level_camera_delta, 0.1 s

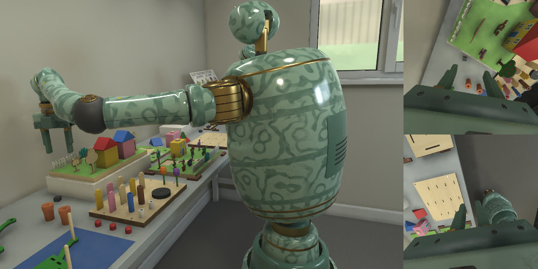R 221 214 1483, 0 100 0, 92 0 -38, 22. L -466 267 919, 1 100 0, 100 -1 -9, 59. Base. Camera 420, -1 25 97, 100 5 0

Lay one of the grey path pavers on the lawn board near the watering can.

R500500500 L483544484500498501500 B500500500
